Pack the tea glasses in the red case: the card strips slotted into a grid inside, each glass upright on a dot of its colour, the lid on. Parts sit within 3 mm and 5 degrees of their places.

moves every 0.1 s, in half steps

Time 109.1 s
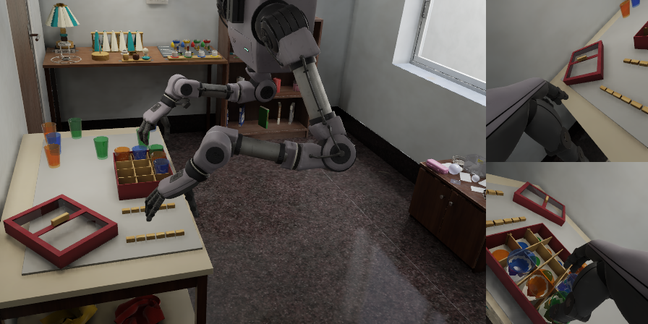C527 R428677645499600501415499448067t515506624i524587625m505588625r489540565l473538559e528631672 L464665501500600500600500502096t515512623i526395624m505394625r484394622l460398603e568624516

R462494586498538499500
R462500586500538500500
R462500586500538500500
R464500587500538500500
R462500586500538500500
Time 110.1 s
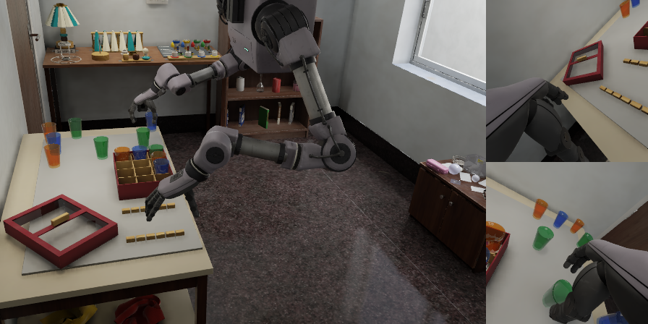C527 R409677689500600499401500513067t515506624i524587625m505588625r489540566l473538559e509612715 L464665501500600500600500502096t515512623i526395624m505394625r484394622l460398603e568624516

R474532557502526501500
R487538532500516500500
R496534511
hold
R501506498
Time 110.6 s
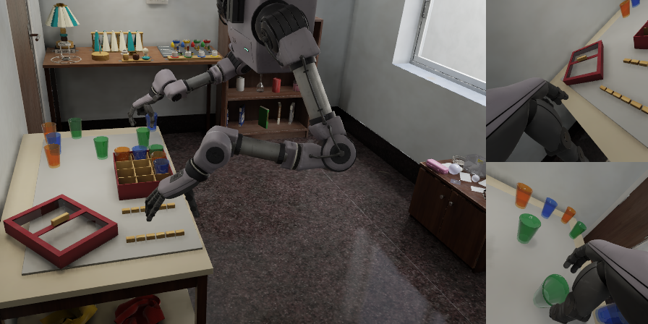C527 R406684695500600499403500523067t515506624i524587625m505588625r489540566l473538559e507615712 L464665501500600500600500502096t515512623i526395624m505394625r484394622l460398603e568624516

hold
hold
R501508496t500502500i500497500m500498500
R504516495t500506500i499494500m500495500
R504528495
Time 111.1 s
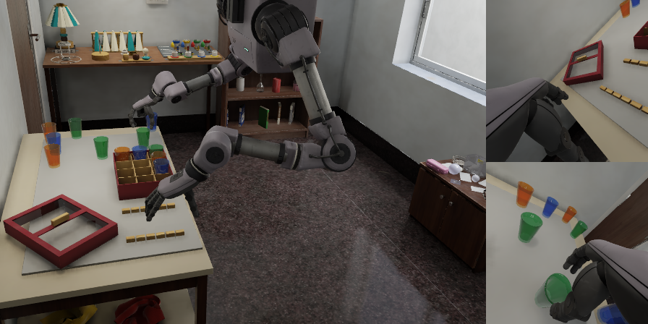C527 R406686694500600500403500523060t515509624i524583625m505585625r489540566l473538559e507617710 L464665501500600500600500502096t515512623i526395624m505394625r484394622l460398603e567624516

R503536497t500505500i499495500m500495500
R501532498t500504500i500495500m500495500
R498522499t500504500i500495500m500495500
R499512502t500504500i500495500m500495500
Rt500499500i500501500m500495500
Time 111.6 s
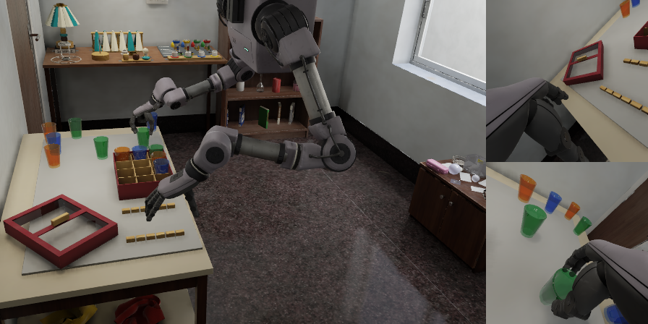C527 R406692694500600500403500522051t515513624i523578625m505578625r489540566l473538559e508621705 L464665501500600500600500502096t515512623i526395624m505394625r484394622l460398603e568624516

Rt500501500i500499500m500499500
Rt500507500i500497500m500498500r500500499
Rt500514499i500494500m500496499r500500497l500500497
Rt501516498i499493499m500494498
Rm500493498r500500497
R500498500t501515498i499491499m500491498r500500497l500500498
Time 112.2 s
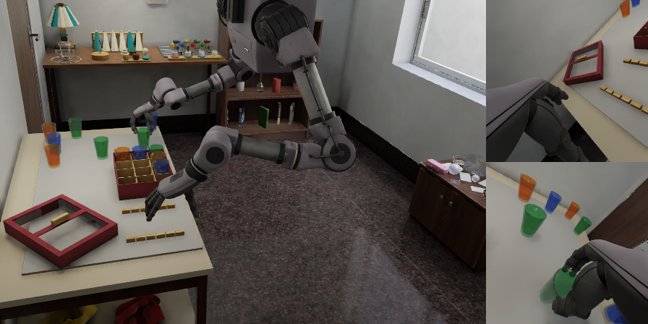C527 R407692694500600500403500523048t515515624i523577625m505578625r489540562l473538556e508621705 L464665501500600500600500502096t515512623i526395624m505394625r484394622l460398603e567624516

R500488500l500500498
R498472499r500500497l500500498
R497446501
R497422501r500501497l500501498
R500402500502498501500
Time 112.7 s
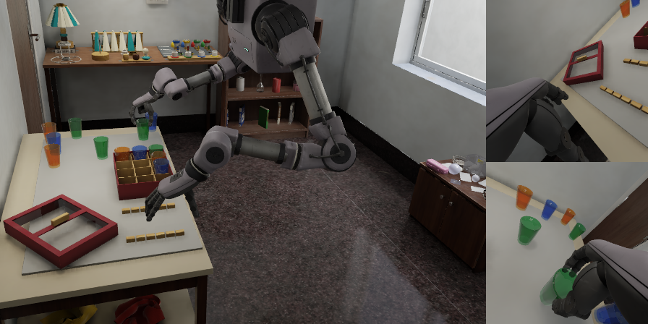C527 R406680694500600500403500523048t515514624i523577626m505578625r488541558l473539553e507615713 L464665501500600500600500502096t515512623i526395624m505394625r484394622l460398603e568624516

R501400492502494501500
R504422470500482500500m500492499r500501499l500501498
R507456448498470499500
R510482434498464499500
R510494434500462500500m500492498r500501499
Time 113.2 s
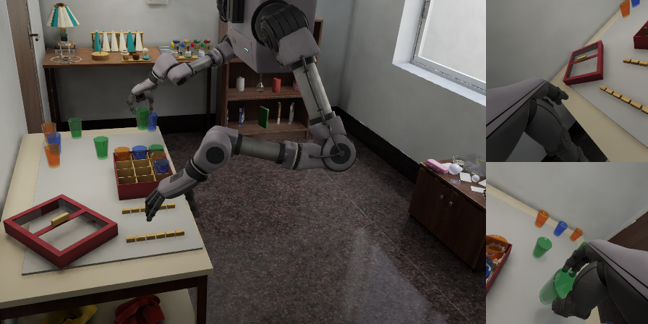C527 R408666683500600500400500501048t515514624i523577626m505578626r488542557l472540551e503601724 L464665501500600500600500502096t515512623i526395624m505394625r484394622l460398603e568624516

R509498436500462500500
R509500437500462500500
R509500437498462499500
R509500437498462499500
R509500436500462500500
